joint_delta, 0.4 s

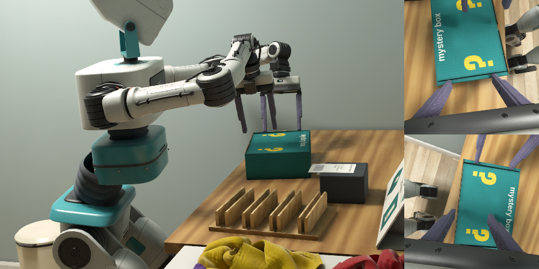R joints 97 10 -78 93 93 -92 -4, 429 58 135, 10 18 -98, 99 -5 9, 80. L joints 84 53 -71 91 104 -91 -52, 491 222 90, -1 -36 -93, -100 3 0, 99. Torso joints 208. Base. Camera 558 -1783 552, -16 96 -23, 99 14 -8

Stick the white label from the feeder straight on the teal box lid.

R510635474644390504517460 L493500492504489505500501 B500500500
